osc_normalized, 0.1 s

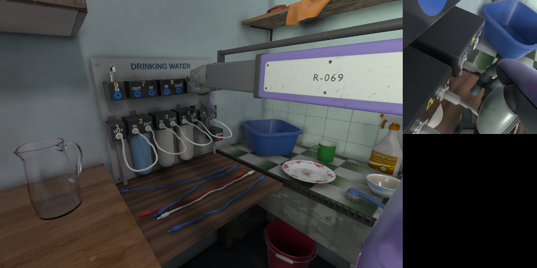R 826 -126 254, 38 27 -89, 8 -96 -26, 9, tips 18 28 104, 18 67 105, 6 36 87, -9 31 78, -19 32 70. Base. Camera 128 370 462, 77 -56 -31, -60 -80 -3

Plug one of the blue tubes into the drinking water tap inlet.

[-0.102, 0.027, 0.017, 0.025, 0.003, 0.071, 0.81, 0.000, 0.000, 0.000, 0.000, 0.000, 0.000, 0.000, 0.000, 0.000, 0.000, 0.000, 0.000, 0.000, 0.000, 0.000, 0.000, 0.000, 0.000]
